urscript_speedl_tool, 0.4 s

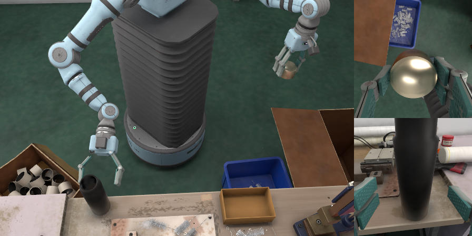R -233 919 412, -5 28 -96, -100 1 5, 103. L 399 780 783, -8 99 -11, -96 -11 -27, 62. Camera 1022, 1 81 59, 100 -1 0

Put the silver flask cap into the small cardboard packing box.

speedl(in_tool([-0.033, -0.162, -0.123, 0.18, -0.35, 0.55]), a=5) # right
rq_move(35) # right
speedl(in_tool([0.079, 0.129, 0.050, -0.66, 0.59, 0.50]), a=5) # left
rq_move(155) # left
